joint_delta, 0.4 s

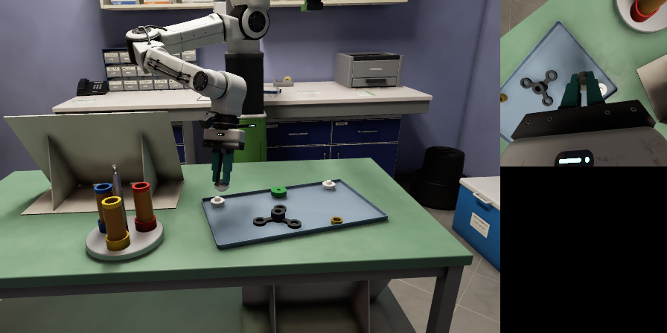R joints 65 82 -105 106 -121 70 69, 801 -107 113, 32 -12 -94, -35 -94 0, 16. Torso joints 540. Base. Camera 1651 -84 470, -93 5 -36, 7 100 -2

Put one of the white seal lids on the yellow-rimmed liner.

R508533542363598465331493
